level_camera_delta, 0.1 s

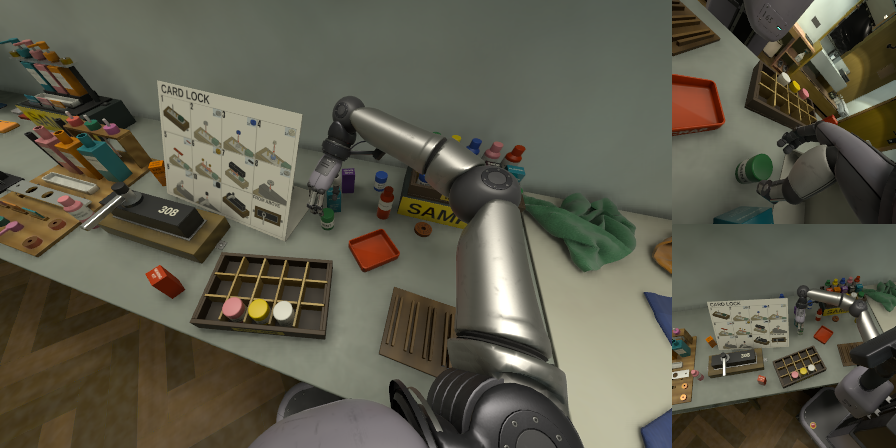R -23 406 383, 0 100 0, -62 0 -78, 47, tips 12 9 104, 20 69 105, 6 69 105, -8 34 55. Base. Head -13 52. Camera 492, 0 78 62, 100 0 0

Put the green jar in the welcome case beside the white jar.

R500515499500500500499t501500500i500500500m500500500r500500500 B500500500
